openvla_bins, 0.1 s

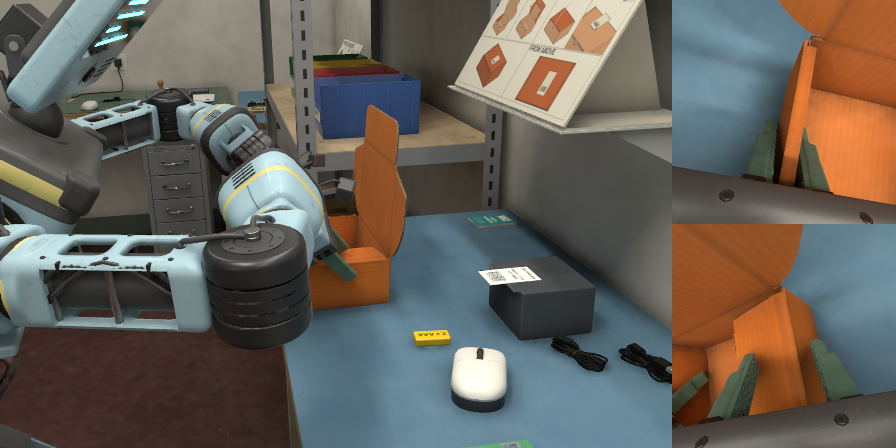R 11 55 1061, 52 56 64, 19 66 -73, 52. L -23 35 1279, 56 75 36, 19 30 -93, 16. Base. Camera 474, -3 -95 -32

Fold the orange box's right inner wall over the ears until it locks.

128 131 130 115 131 125 109 128 128 128 128 128 128 36 128 128 128
